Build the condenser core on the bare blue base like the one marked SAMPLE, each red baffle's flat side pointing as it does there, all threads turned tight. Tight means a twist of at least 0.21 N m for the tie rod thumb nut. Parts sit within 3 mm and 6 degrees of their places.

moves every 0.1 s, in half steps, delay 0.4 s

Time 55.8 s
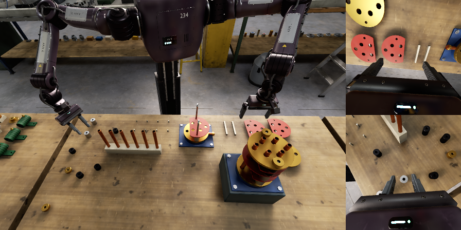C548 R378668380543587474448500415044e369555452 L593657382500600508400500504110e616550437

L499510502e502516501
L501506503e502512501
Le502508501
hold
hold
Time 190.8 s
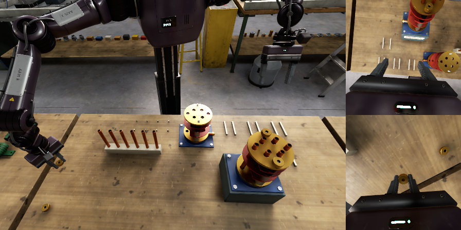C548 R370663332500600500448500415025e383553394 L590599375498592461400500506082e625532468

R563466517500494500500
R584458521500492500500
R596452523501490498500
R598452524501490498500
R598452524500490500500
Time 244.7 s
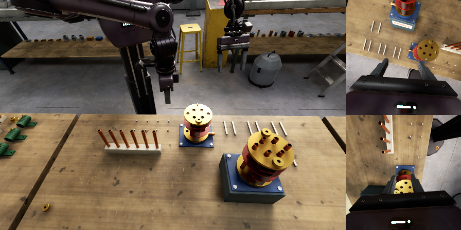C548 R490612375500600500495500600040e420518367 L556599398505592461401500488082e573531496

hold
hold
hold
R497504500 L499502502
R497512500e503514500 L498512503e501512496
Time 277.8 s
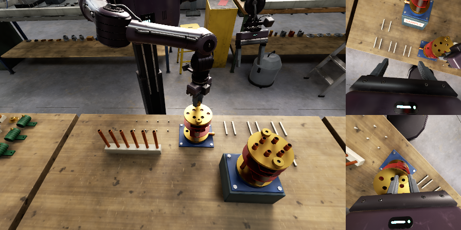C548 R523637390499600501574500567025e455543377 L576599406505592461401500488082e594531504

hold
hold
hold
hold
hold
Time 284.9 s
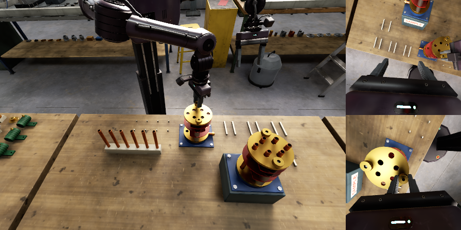C548 R523637389500600500472500596025e455540377 L576599406505592461401500488082e594531504

R500498503500584500500
R499498502500538500500
hold
hold
R499498502500500500514
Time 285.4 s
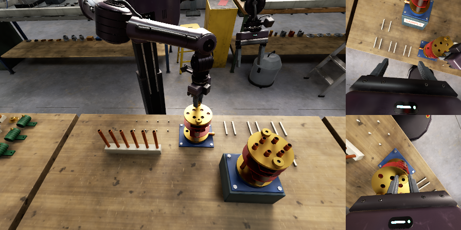C548 R523637390500600500570500572025e455541377 L576599406505592461401500488082e594530504

hold
hold
hold
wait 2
R496500502500488500500
R496500502501446498500
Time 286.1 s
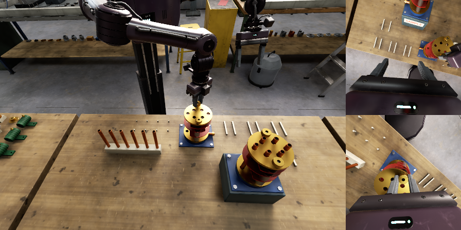C548 R523637390499600500576500564026e455542377 L576599406505592461401500488082e594531504

R496498502501406498500e510470507
R496498502498388499500
R497498500498386499500
R497498500500386500500e517470513
R497498500500386500500
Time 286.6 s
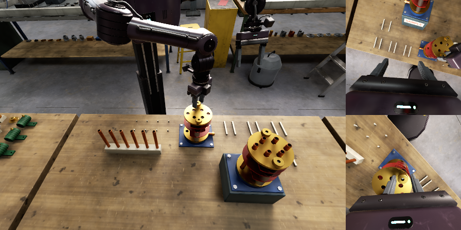C548 R523637390500600500564500577039e455541377 L576599406505592461401500488082e594531504

R496498502500386500500e519468517
R496498502500386500500
R497498500500386500500e517464521
R497498500501386498500
R496498502501386498500e510482513
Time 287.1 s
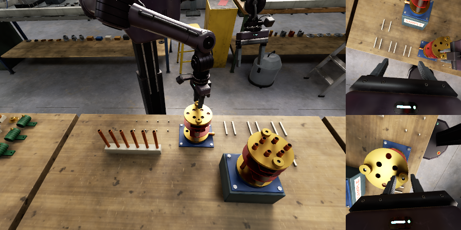C548 R523637390500600500462500593039e458531380 L576599406505592461401500488082e594530504

R496498502500386500500e508498506
R496500502500386500500e506506502
R497500500500386500500e505500504
R497498500500386497500e505500504
R498498503501386498500e503506500
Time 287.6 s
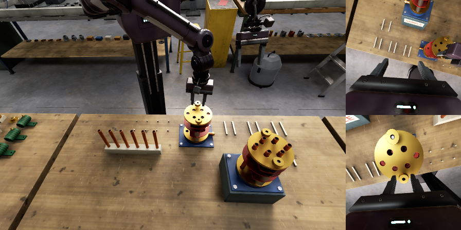C548 R523637390500600500400500510039e462523384 L576599406505592461401500488082e594530504

R496498502500386500500e501508498
R497498500500386500500e503502502
R497498500500384500500e505500504
R497498500500384500500e504504501
R496500502501386498500e501504498
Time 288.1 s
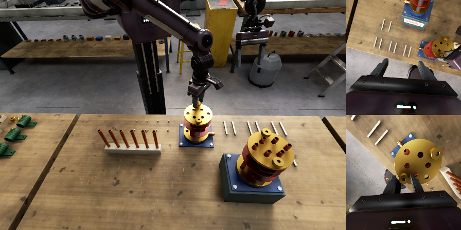C548 R523637390500600500445500416039e462523385 L576599406505592461401500488082e594530504

R496500502501386498500e502500501
R497498500500386500500e503502502
R497498500500386500500e506500505
R496498502500386500500e506498505
R496498502500396500461
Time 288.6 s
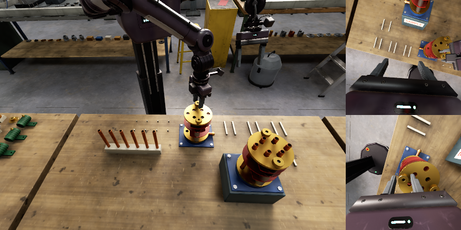C548 R523637390500600500549500413039e462523385 L576599406505592461401500488082e594530504

R497498500500438500500
hold
hold
hold
hold
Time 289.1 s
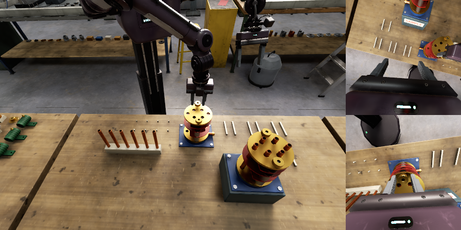C548 R523637390499600500600501499039e463521386 L576599406505592461401500488082e594530504

R499498502500510497500
R499500502500552497500
R499500502500594500500
R499500502500612500500
R499500502500616500500
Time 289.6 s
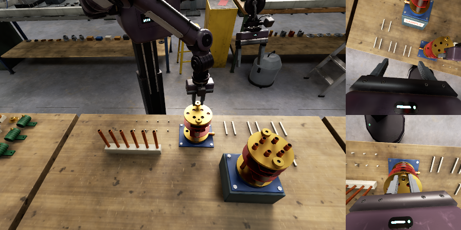C548 R523637390499600500600501508026e463520387 L576599406505592461401500488082e594530504

R499500502501616498500
R499500502501614498500
R497500500500614500500
R496500502500614500500
R496500502500614500500
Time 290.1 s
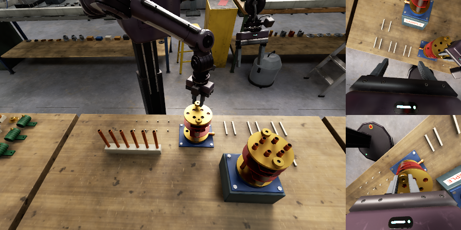C548 R523637390499600500574500433026e460527382 L576599406505592461401500488082e594530504

R495500504500614500500
R495500504500614500500e500518500
R496500505500614500500e505510504
R496500505500614500500e506504505
R496500505500614500500e509496505
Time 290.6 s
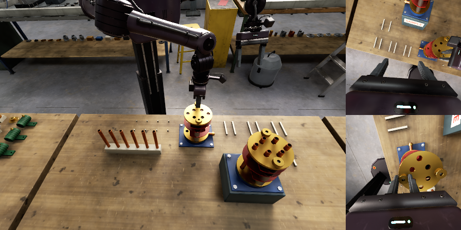C548 R523637389500600500476500403025e456538378 L576599406505592461401500488082e594530504

R498500506500614500500e508502503 Le500490493
R498500506500614500500e506500502
R498500506502612501500e504506501
R500500507502612501500e504504501
R501500506500614500500e504502501
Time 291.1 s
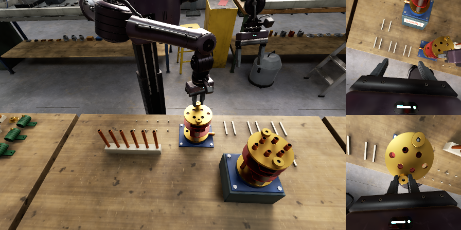C548 R523637389500600500403500477025e455540377 L576599406505592461401500488082e594531504

R501500506500614500500e504502501
R501500506500614500500e504498501
R502500504501614498500e503502502
R502500504501614498500e503504502 Le499494492
R502500504500614500500e504500501
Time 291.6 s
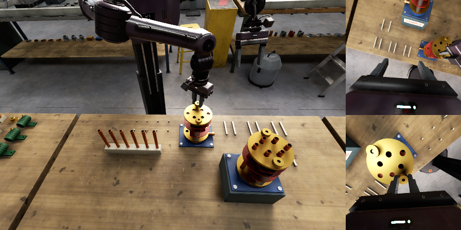C548 R522637389500600500434500575025e455540377 L576599406505592461401500488082e594531504

R503500502500614500500e503506502 Le502508494
R502500501500602500500
R502500501498562499500
hold
hold
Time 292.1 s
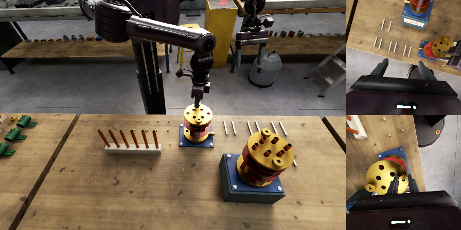C548 R522638390499600500535500594025e456540377 L576599406505592461401500488082e593530504

R497498500500500500500
hold
hold
hold
hold
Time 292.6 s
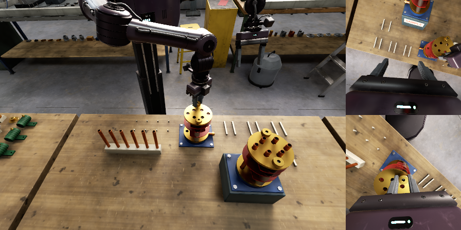C548 R522638390499600500575500566025e455543377 L576599406505592461401500488082e594531504

R497498500500500500514
hold
hold
hold
hold
hold
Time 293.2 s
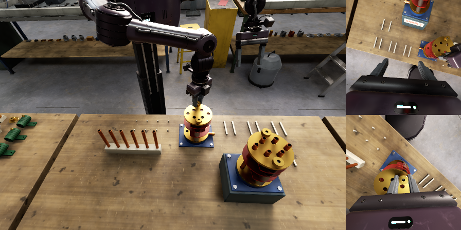C548 R522638390499600500576500565025e455543377 L576599406505592461401500488082e594531504

R498500503500476497500
R500500503500432497500
R500498500500398500500e514472508
R498498499500388500500
R497498500500386500500
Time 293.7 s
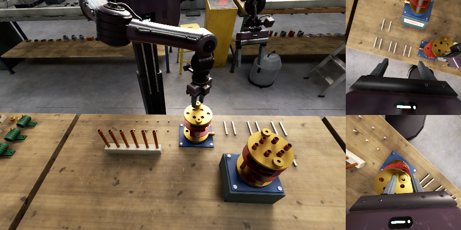C548 R523638390499600500574500567039e455543377 L576599406505592461401500488082e594531504

R496500502500386500500e516468512
R496498502500386500500
R496498502501386498500e513462515
R496500502501386498500
R497498500498386499500
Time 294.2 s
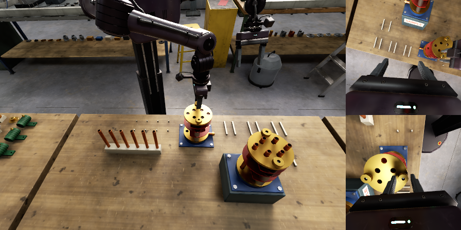C548 R523638390499600500487500599039e457536378 L576599406505592461401500488082e594531504

R497498500498386499500
R497498500500386500500
R497498500500386500500e510490510
R498498503500388500500e503500502
R496500502500388500500e503506500
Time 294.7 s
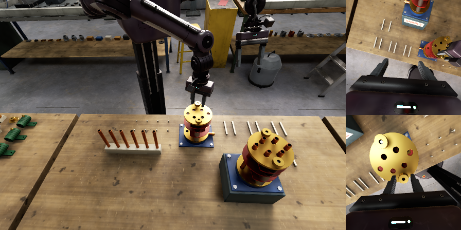C548 R523638390500600500406500534039e460526382 L576599406505592461401500488082e594531504

R497500500500386500500e504506501
R497498500501386498500e504506501
R496498502501386498500e498502499
R496498502500386500500e503506500
R496498502500386500500e505500504
